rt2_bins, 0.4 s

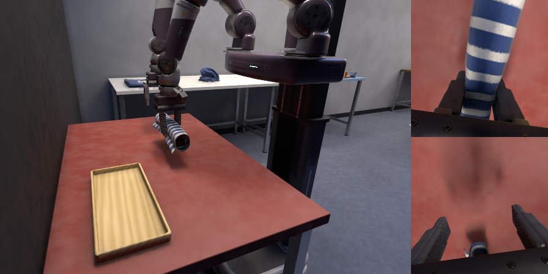R 404 -233 934, 0 0 -100, -100 -1 0, 94. L 423 -4 887, 0 0 -100, 100 1 0, 40. Base. Camera 638 785 1174, -38 -85 -36, -92 40 3

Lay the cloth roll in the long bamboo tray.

0 128 128 128 128 128 128 0 128 128 128 128 128 128 162 135 128 128
